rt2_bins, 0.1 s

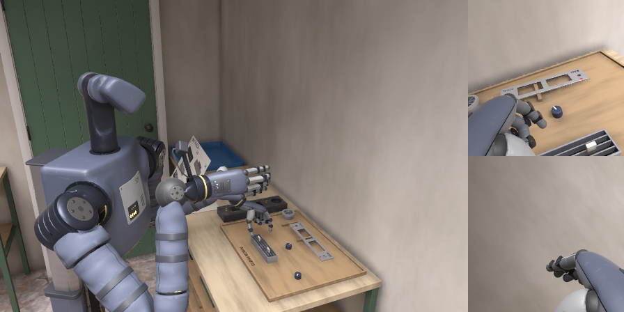R 433 17 508, 21 97 -14, 97 -19 11, 96, tips 15 -12 123, 21 106 124, 4 106 125, -13 107 122, -28 104 102. L 450 394 92, 27 -32 -91, -84 -53 -6, 42, tips 15 -8 124, 15 -86 125, 6 -44 75, -10 -40 66, -22 -39 60. Base. Camera 555 -852 871, -16 92 -35, 98 17 0

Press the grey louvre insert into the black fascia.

0 128 128 128 128 128 128 0 128 128 128 128 128 128 128 128 128 128 128 128 128 128 128 130 125 123 123 129 126 142 128 128 128 128 128 128 128 128 128 128 128 128 128 128 128 128 128 128
